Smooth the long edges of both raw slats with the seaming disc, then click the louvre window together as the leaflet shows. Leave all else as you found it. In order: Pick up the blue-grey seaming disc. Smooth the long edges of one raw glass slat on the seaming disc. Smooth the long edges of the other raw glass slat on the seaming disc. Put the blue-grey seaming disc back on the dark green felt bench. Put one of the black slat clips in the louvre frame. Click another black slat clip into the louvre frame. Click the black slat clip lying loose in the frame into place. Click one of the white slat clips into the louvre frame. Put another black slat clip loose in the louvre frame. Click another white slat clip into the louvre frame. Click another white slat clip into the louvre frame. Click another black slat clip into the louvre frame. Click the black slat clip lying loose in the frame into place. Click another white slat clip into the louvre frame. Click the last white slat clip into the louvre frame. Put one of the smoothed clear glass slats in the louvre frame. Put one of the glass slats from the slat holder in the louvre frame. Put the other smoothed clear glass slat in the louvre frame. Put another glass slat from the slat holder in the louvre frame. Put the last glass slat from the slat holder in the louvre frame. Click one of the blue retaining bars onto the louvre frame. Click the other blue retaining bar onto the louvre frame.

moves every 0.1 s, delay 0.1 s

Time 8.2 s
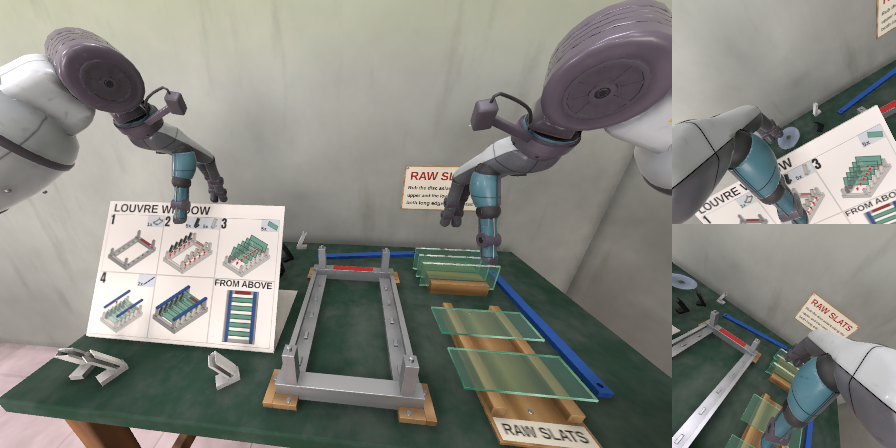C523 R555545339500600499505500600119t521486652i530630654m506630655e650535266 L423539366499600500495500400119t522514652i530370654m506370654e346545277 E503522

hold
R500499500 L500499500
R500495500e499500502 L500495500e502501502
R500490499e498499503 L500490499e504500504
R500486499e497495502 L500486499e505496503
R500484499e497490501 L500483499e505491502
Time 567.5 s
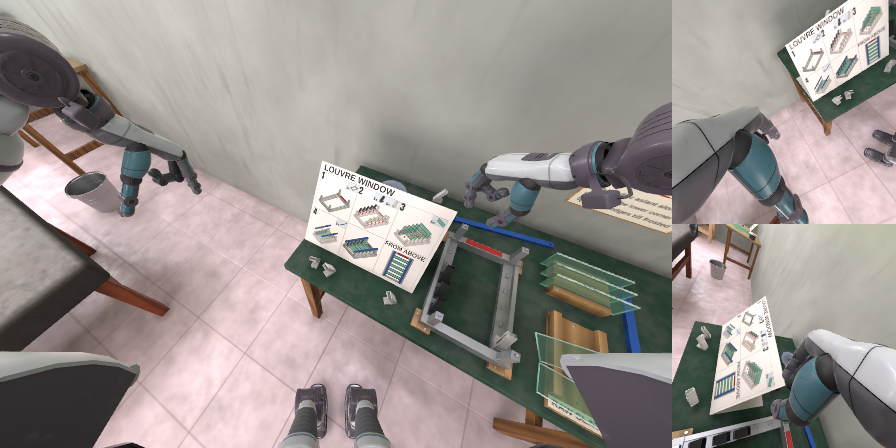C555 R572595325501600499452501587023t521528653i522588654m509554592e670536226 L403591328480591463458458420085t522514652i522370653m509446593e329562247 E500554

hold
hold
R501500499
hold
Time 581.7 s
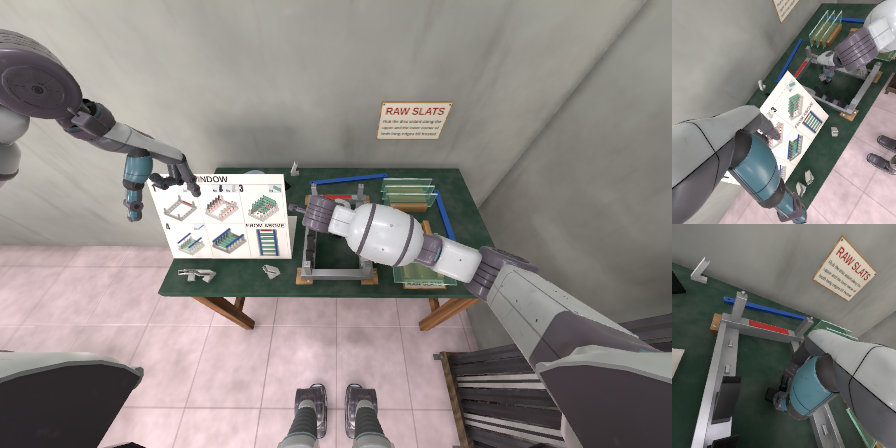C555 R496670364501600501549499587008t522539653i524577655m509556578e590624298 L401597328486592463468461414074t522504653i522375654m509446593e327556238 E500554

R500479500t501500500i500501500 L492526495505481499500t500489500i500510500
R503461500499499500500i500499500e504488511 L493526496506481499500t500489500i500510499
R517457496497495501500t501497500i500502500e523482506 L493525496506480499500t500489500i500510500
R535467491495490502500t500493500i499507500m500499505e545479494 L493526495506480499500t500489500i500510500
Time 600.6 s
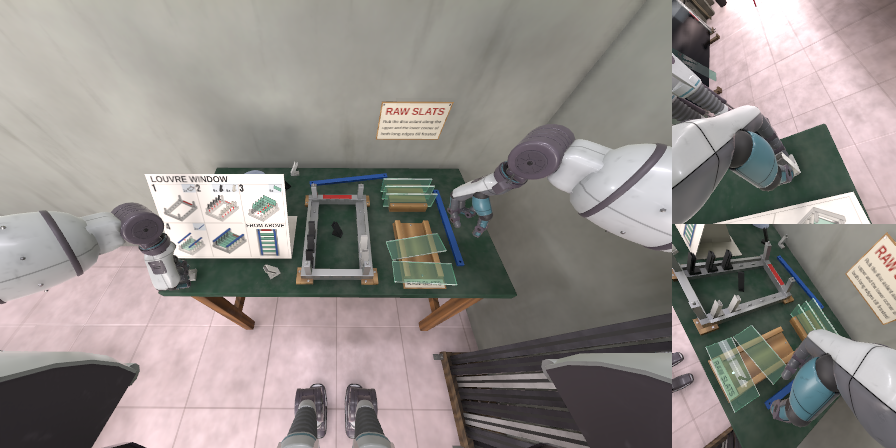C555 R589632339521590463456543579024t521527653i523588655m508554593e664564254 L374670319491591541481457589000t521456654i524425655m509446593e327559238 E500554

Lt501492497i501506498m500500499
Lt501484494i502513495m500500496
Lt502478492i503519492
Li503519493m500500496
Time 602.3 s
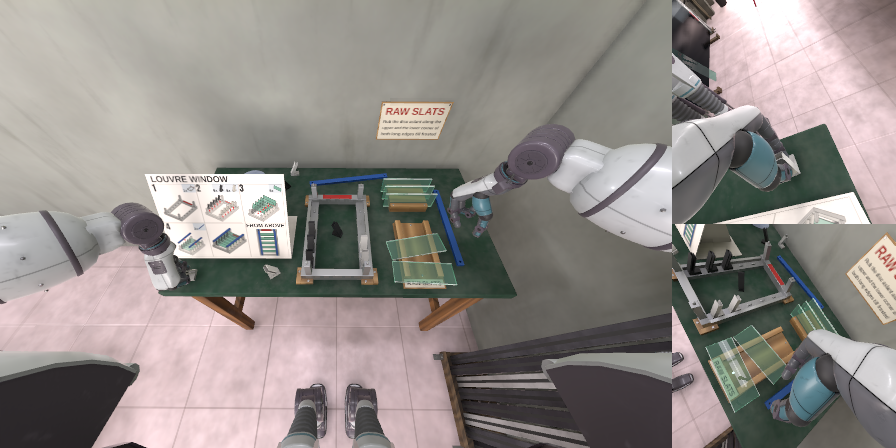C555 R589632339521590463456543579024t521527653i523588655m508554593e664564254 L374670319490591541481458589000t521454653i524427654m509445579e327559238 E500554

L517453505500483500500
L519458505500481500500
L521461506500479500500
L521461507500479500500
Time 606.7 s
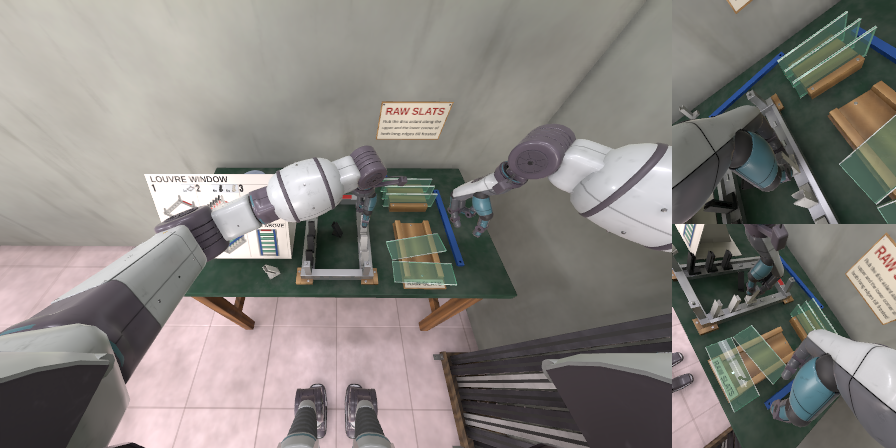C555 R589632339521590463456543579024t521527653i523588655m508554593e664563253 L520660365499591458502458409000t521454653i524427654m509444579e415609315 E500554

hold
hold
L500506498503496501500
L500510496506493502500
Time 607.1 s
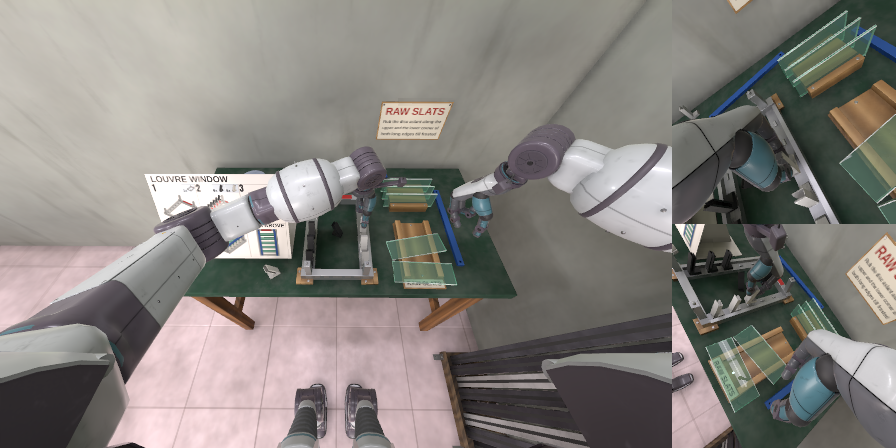C555 R589632339521590463456543579024t521527653i523588655m508554593e664563253 L520661364500591460504460409000t521454653i524427654m509444579e415610314 E500554

L500512495
L500510499502498501500
L500509500
L500509500
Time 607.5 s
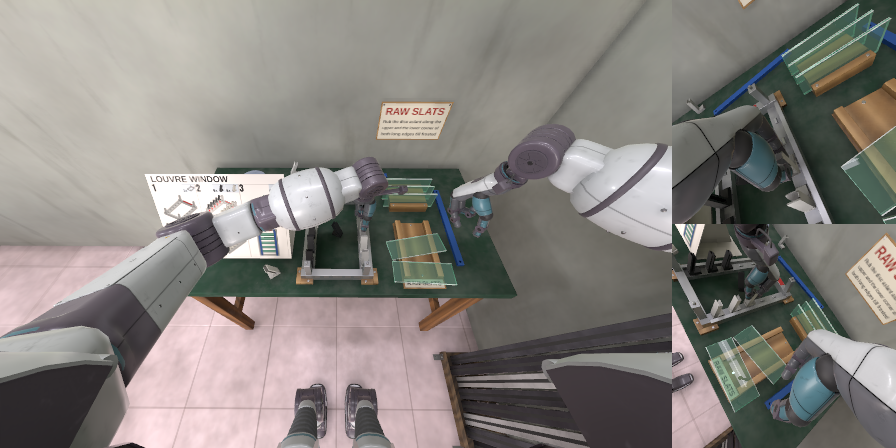C555 R589632339521590463456543579024t521527653i523588655m508554593e664563254 L520665364500593463509463407000t521454653i524427654m509444579e416612313 E500554

L500505500
hold
hold
L500500500
L500501500
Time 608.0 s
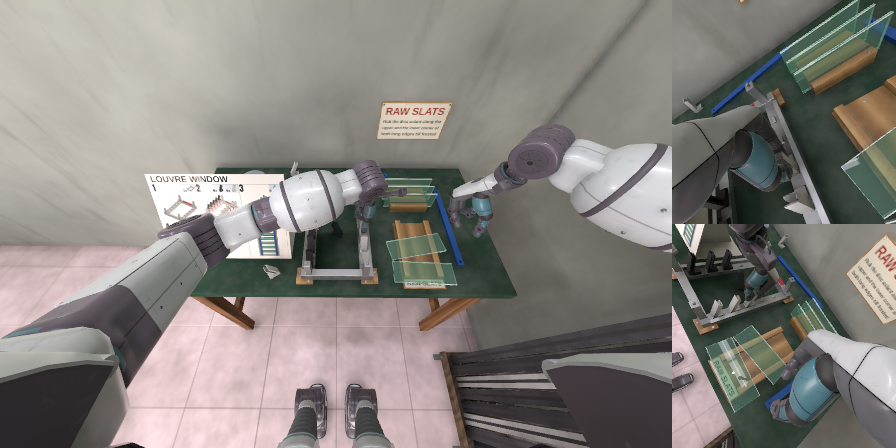C555 R589632339521590463456543579024t521527653i523588655m508554593e664563254 L520666364500593463509463407000t521454653i524427654m509444579e416613312 E500554

L500503500
L500505500
L500508500
L500510500
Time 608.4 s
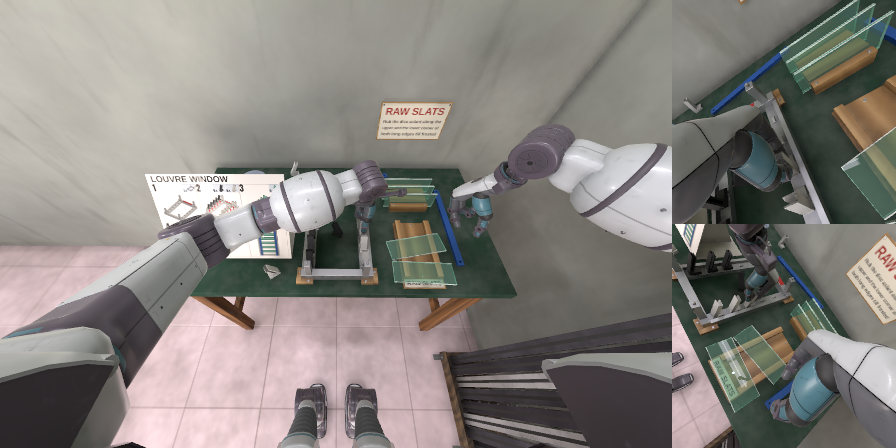C555 R589632339521590463456543579024t521527653i523588655m508554593e664564254 L520667364500593463509464407000t521454653i524428654m509444579e416613312 E500554

hold
Lt503479493
L500505499
L500502499
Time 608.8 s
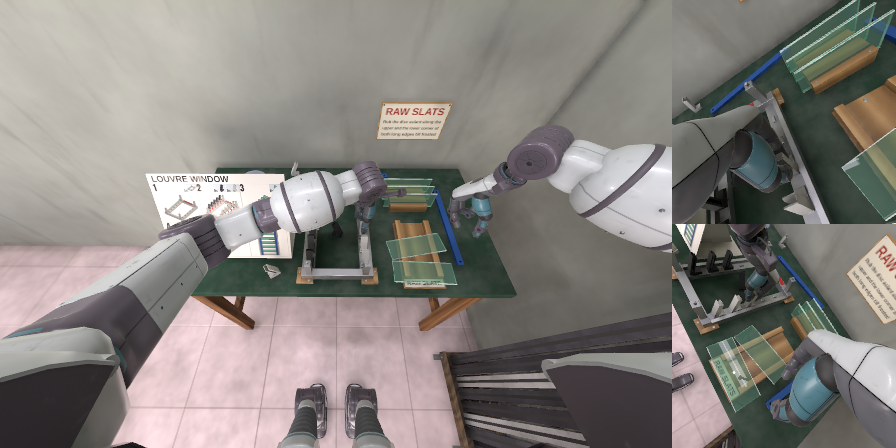C555 R589632339521590463456543579024t521527653i523588655m508554593e664564254 L520667364500593463509463407000t521455653i524428654m509444579e416613312 E500554

L500499500
L500496500
hold
hold
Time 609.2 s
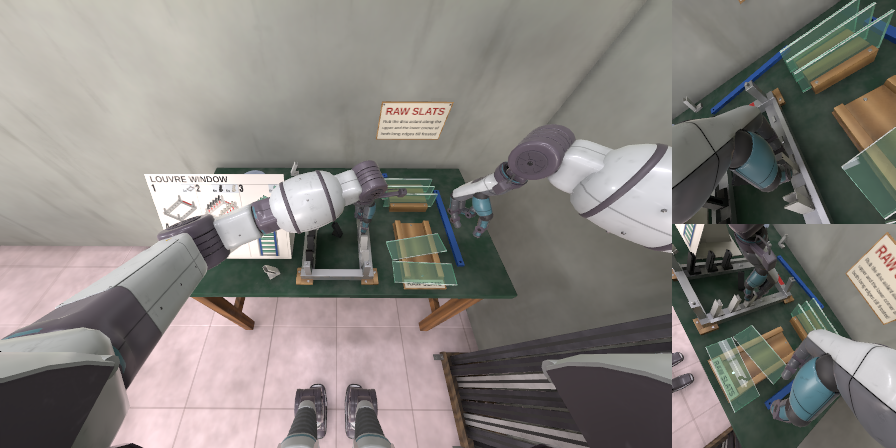C555 R589632339521590463456543579024t521527653i523588655m508554593e664563253 L520667363500593463509463407000t521454653i524427654m509444579e416613311 E500554

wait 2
Lt502485495i503514495
L501500500t501495499i501505499
Lt500501500i500499500
L500497501
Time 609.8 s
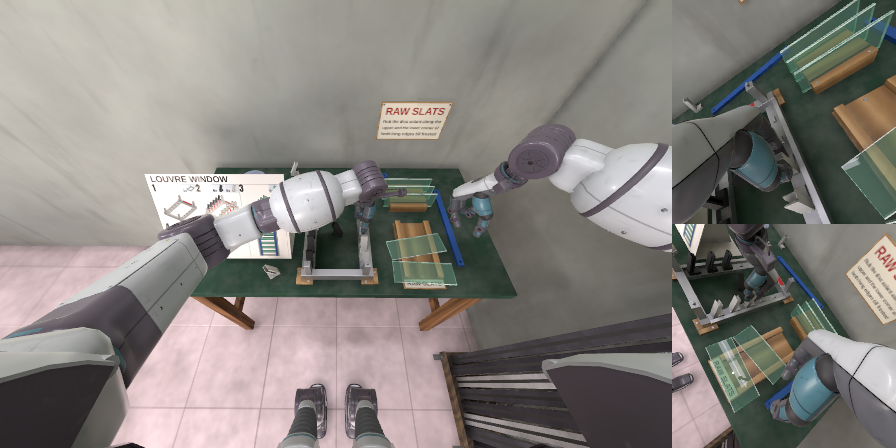C555 R589632339521590463456543579024t521527653i523588655m508554593e664563253 L520667364500593463509464407000t521456653i524426655m509444579e416613312 E500554

L500482507t500501500e500490508
L498467514500499500500t500499500e501483513
L489464520499492501500t500501500i499500500e498483512
L479474520498485502500t500505500i499496500m500500501e496488507
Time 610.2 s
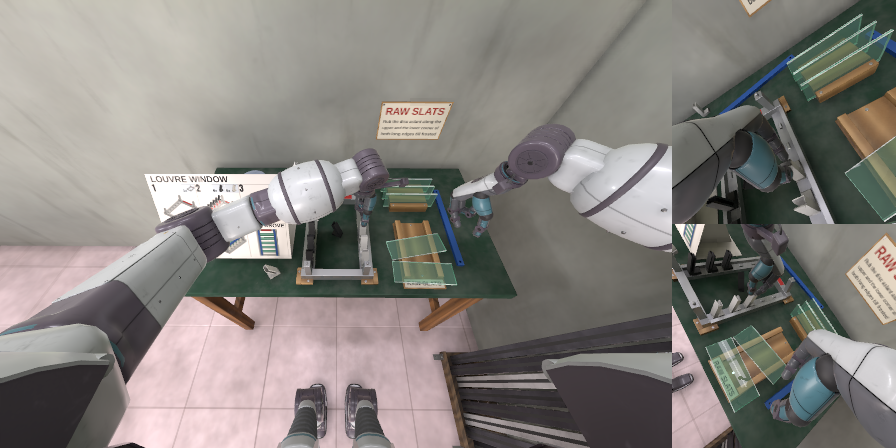C555 R589632339521590463456543579024t521527653i523588655m508554593e664563253 L518656369501593464513464408001t521456653i524425655m509444579e415608316 E500554

L472484520498482502500t501510500i499491500m500502505
L471487520499482502500t501512500i499490500m500504507
L471490518499481503500i499494500m500501505
L472492517498481503500m499500508
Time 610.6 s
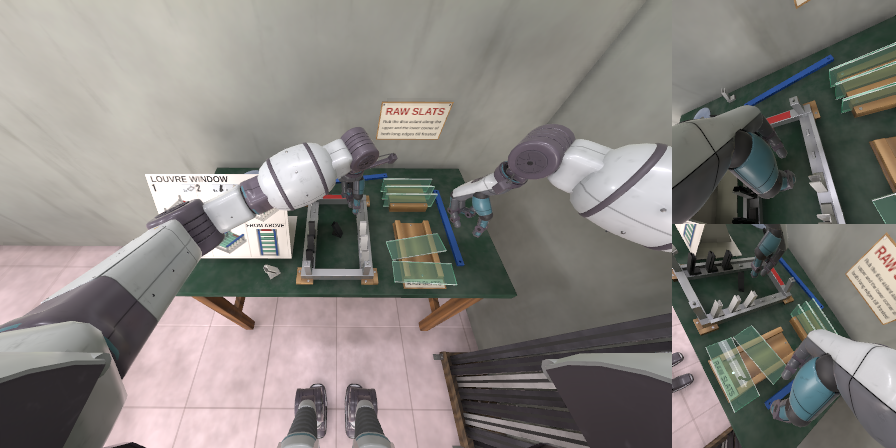C555 R589632339521590463456543579024t521527653i523588655m508554593e664564254 L507650376509592463537462415016t522468653i523415655m509447585e413606316 E500554

L472492518498481503500m499499507
L471493518498482502500e490487505
L471493517498482502500e485476510
L470493518498481502500m500499501e483469513
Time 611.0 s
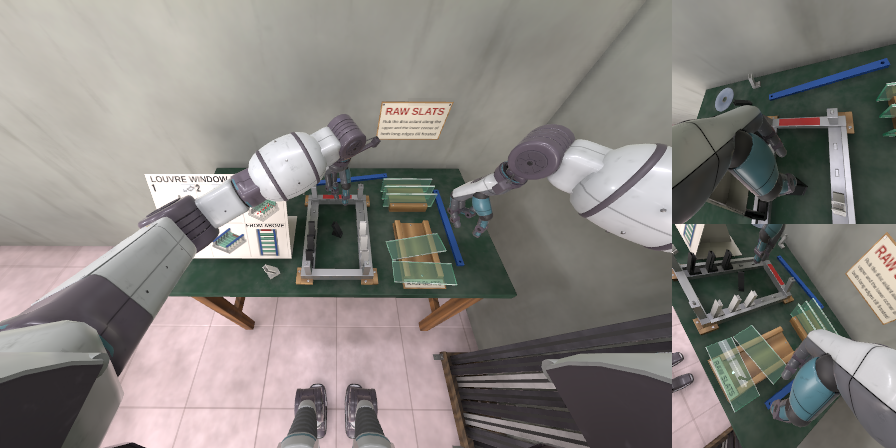C555 R589632339521590463456543579024t521527653i523588655m508554593e664563253 L495647383516592463559461429018t522469653i522414655m508446592e408601318 E500554

L471495518498481502500e484468512
L471497518498481502500e484469511
L471497518497481501500e485468510
L470499518497481501500e487471508
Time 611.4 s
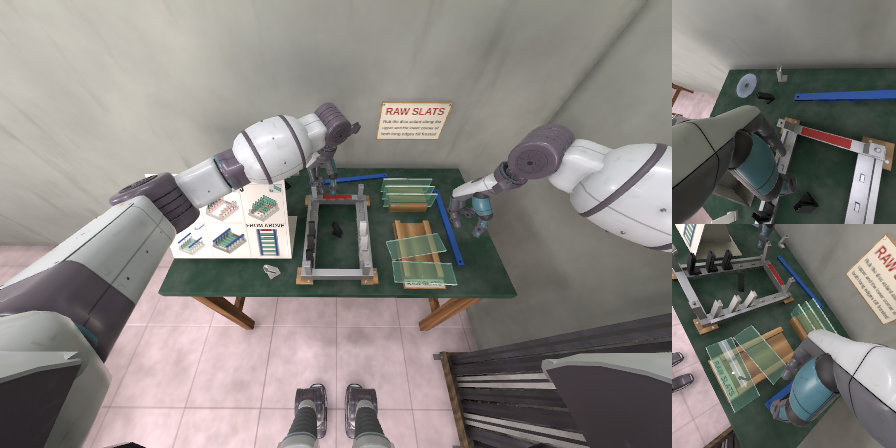C555 R589632339521590463456543579024t521527653i523588655m508554593e664563253 L485645389523591466575461446019t522469653i522414655m508446592e403591321 E500554

L470498519497482501500e490481505
L470499518498482501500e494490502
L471501517497481501500e494489502
L470498518498481501500e494485503
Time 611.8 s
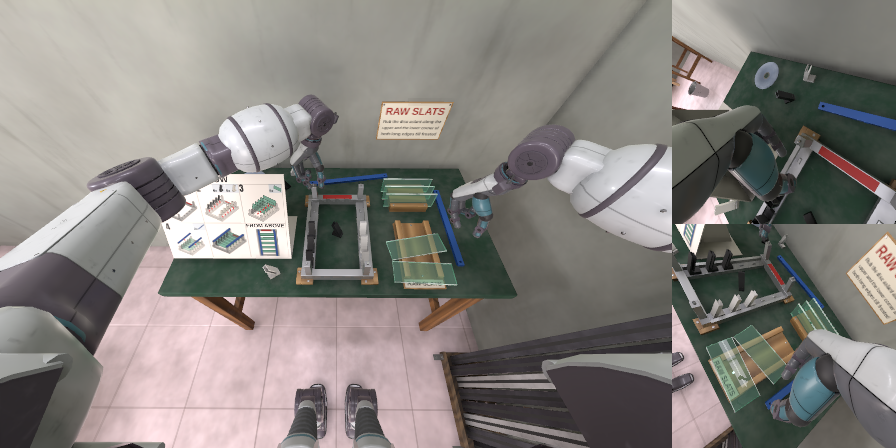C555 R589632339521590462456543579024t521527653i523588655m508554593e664563253 L474646396531590469586460469019t522469653i522414655m508446592e399583323 E500554

L470500518498481500500e495490501
L470503517497481500500
L470503518497481500500
L471504517498482500500
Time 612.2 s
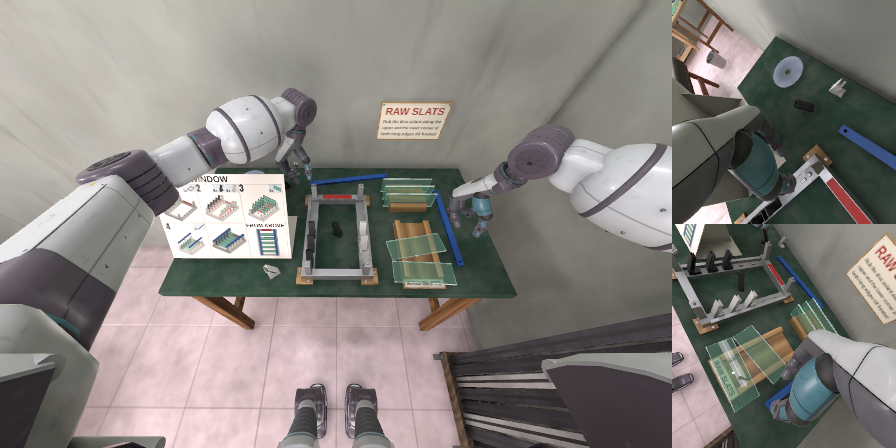C555 R589632339521590463456543579024t521527653i523588655m508554593e664564254 L460646405540589476591459499019t522469653i522414655m508446592e397580324 E500554

L471506517498482500500
L471506517498481500500
L472507517498481499500
L472509516498481499500
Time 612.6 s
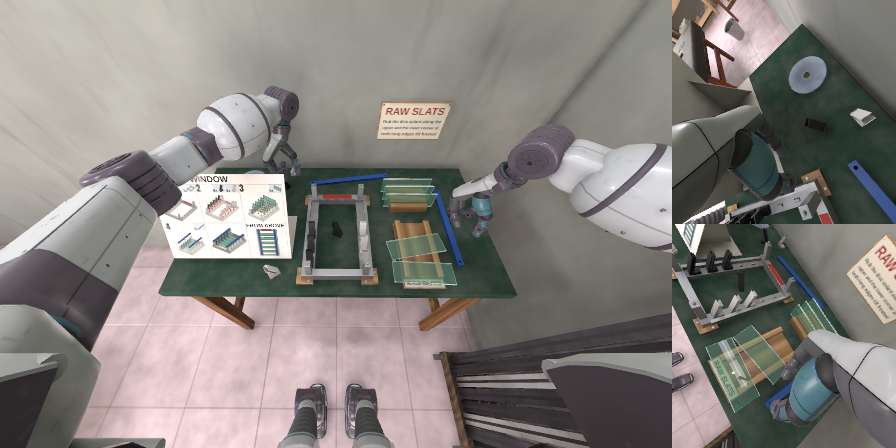C555 R589632339521590463456543579024t521527653i523588655m508554593e664563254 L449648412546588485588458524019t522469653i522414655m508446592e398581324 E500554

L472511516498481499500
L472511516498481499500
L473511516498482499500e508497505
L474513516499482499500e511496506
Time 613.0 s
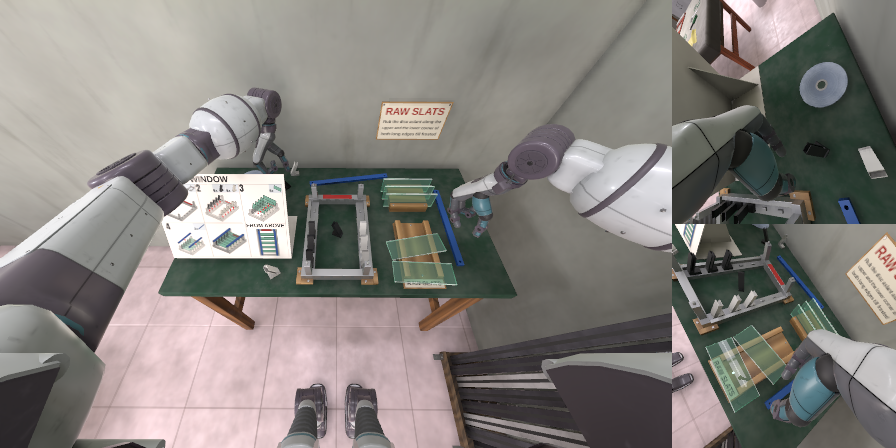C555 R589632339521590463456543579024t521527653i523588655m508554593e664563253 L437652419551586494577458548019t522469653i522414655m508446592e401581325 E500554

L479519516499482499500e517499507
L485523515499483499500
L492519509499489500500
hold
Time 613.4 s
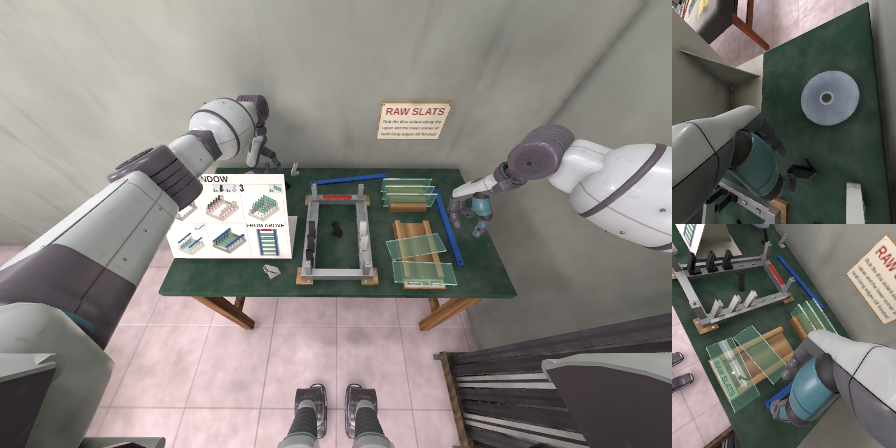C555 R589632339521590462456543579024t521527653i523588655m508554593e664563254 L431660424553585503564458564019t522469653i522414655m508446592e408580328 E500554

hold
hold
hold
hold
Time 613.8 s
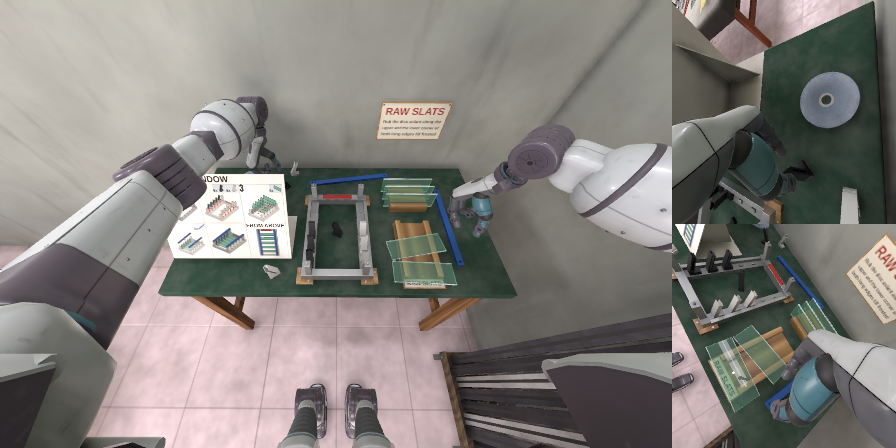C555 R589632339521590463456543579024t521527653i523588655m508554593e664564254 L430660425552585504564458565019t522469653i522414655m508446592e410580329 E500554

L507510501500499500500
L514519501500498500500
L518524500500498500500
L514520501
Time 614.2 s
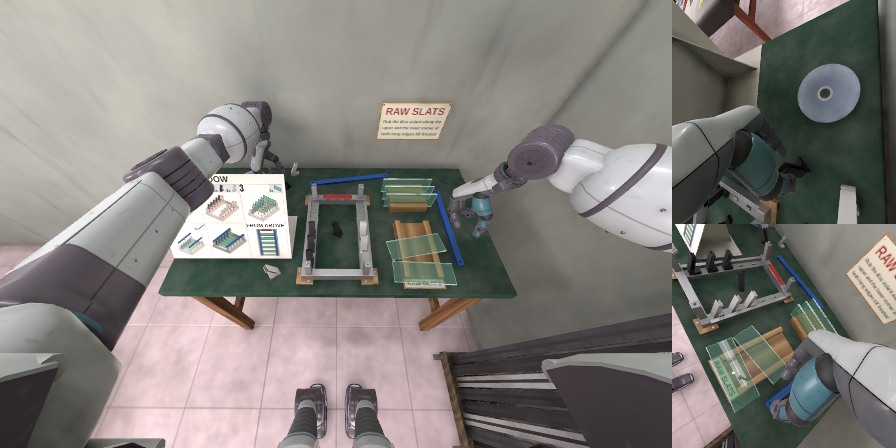C555 R589632339521590462456543579024t521527653i523588655m508554593e664564253 L435666425552585505562458566019t522469653i522414655m508446592e415583329 E500554

L508513501
hold
hold
hold
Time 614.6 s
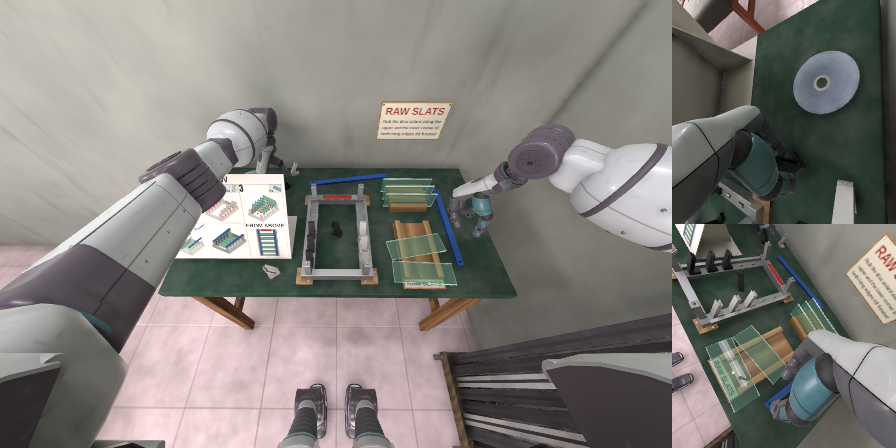C555 R589632339521590463456543579024t521527653i523588655m508554593e664563253 L437670425552585506562458566019t522469653i522414655m508446592e418583330 E500554

hold
hold
Lt500497500i501504500
Lt500496500i501505500
Lt500496500i501505500
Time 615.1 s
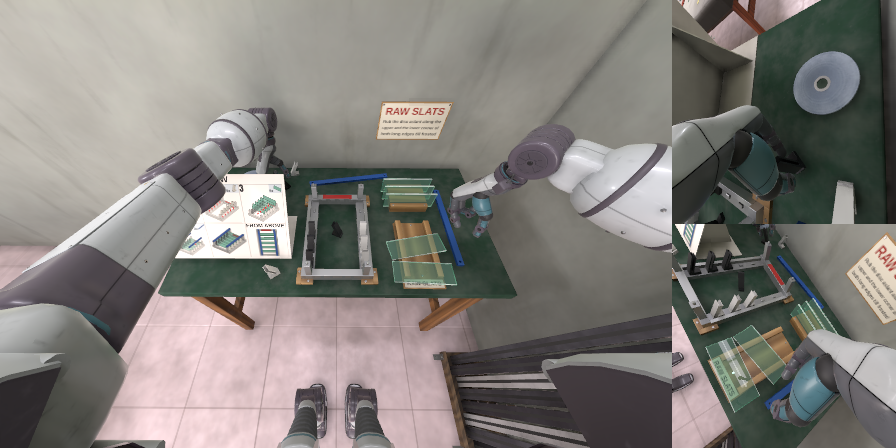C555 R589632339521590463456543579024t521527653i523588655m508554593e664563253 L437670425552585506562458566016t522468653i523416655m508446592e418583330 E500554

Lt499496500i500505500
Lt500497500i500505500
Lt500497500i500505500
Lt500496500i501505500
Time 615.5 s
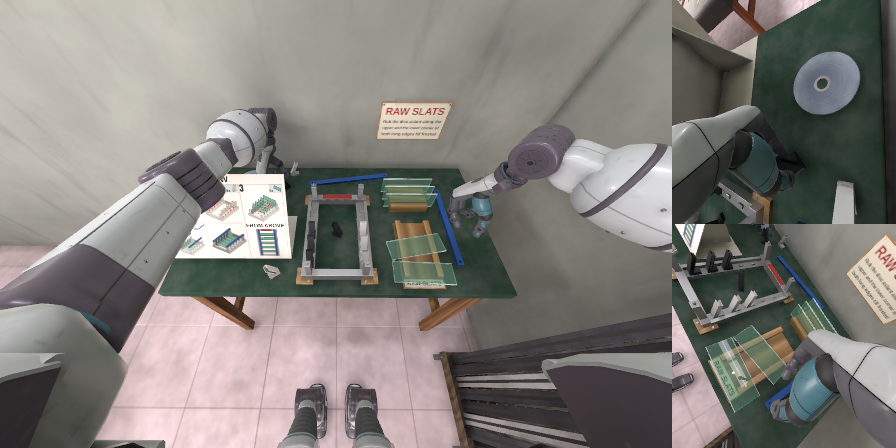C555 R589632339521590463456543579024t521527653i523588655m508554593e664563253 L437670425552585506562458566009t521463653i523423655m508445592e418583330 E500554

Lt500496500i501505500
Lt500496500i501505500
Lt500496500i500505500
Lt500501500i500501500
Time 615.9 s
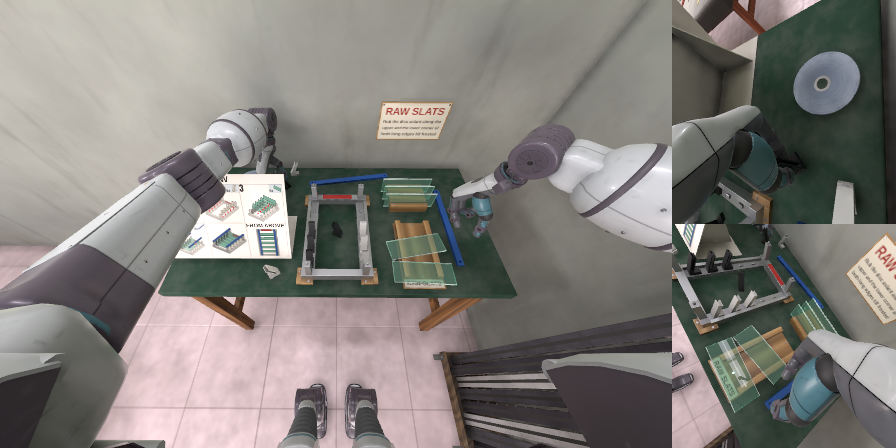C555 R589632339521590463456543579024t521527653i523588655m508554593e664563253 L437670425552585506562458566002t522459653i524428655m508445593e418583330 E500554

Lt500493498i501508497m500500499
Lt502485495i503515494m500501496
Lt502479493i503520492
Li503518493m500500496
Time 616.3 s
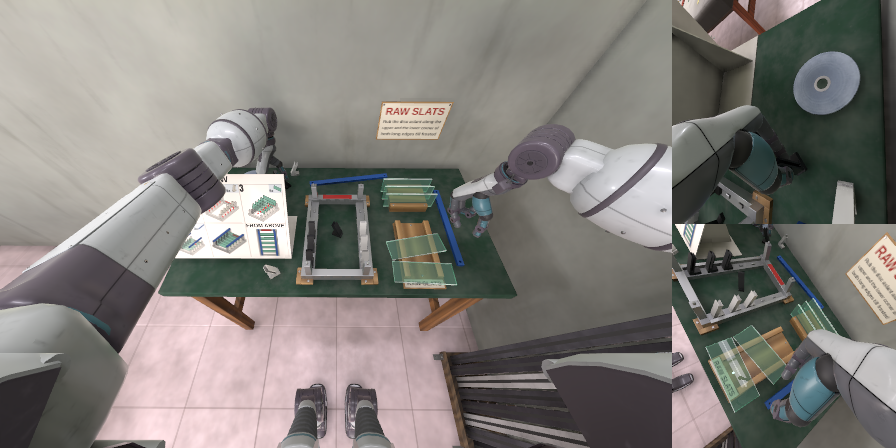C555 R589632339521590463456543579024t521527653i523588655m508554593e664563253 L437670425552585506562458566000t521458653i524431654m508446589e418583330 E500554

Li504519493m500500496
Lm500500496
Lm500500496
hold
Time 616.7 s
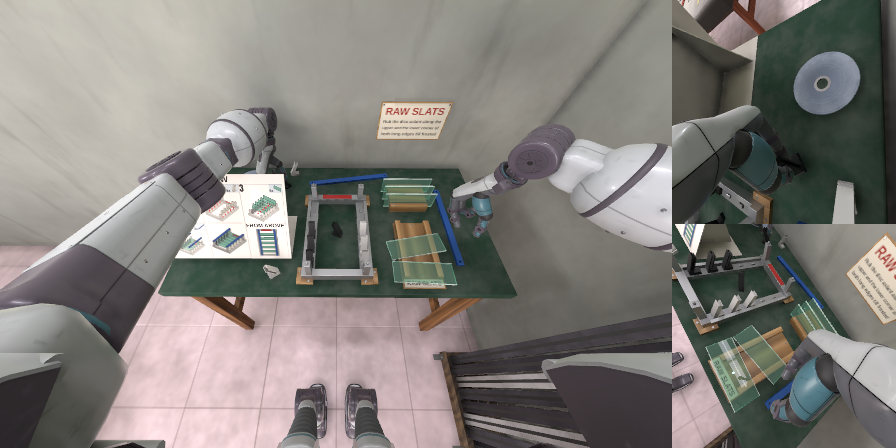C555 R589632339521590463456543579024t521527653i523588655m508554593e664563254 L437669425552585506562458566000t521458653i527431655m508446584e418583330 E500554

Lt503480493m501500496
hold
Lt504480493m500499497
hold
